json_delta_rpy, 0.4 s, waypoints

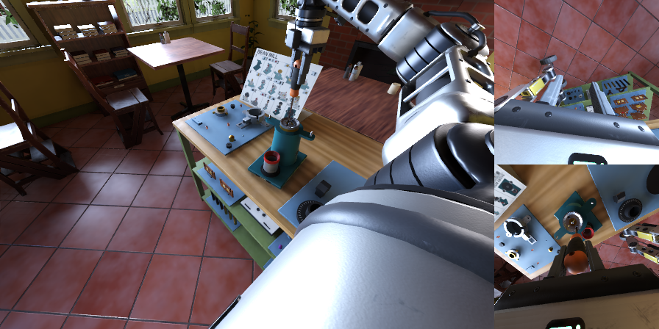R 404 -522 1135, 0 0 -100, -94 34 0, 33. L 359 240 1004, -1 0 -100, 87 -50 -1, 52. Base. Head -42 47. Camera 99 -53 1341, 51 -46 -73, -67 -74 0

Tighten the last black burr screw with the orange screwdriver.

{"right": {"position": {"x": 1.4, "y": -1.3, "z": -0.8}, "rotation": {"roll": -0.2, "pitch": 0.3, "yaw": 54.2}, "grip": 0.19}, "left": {"position": {"x": 0.0, "y": 0.1, "z": -0.3}}}
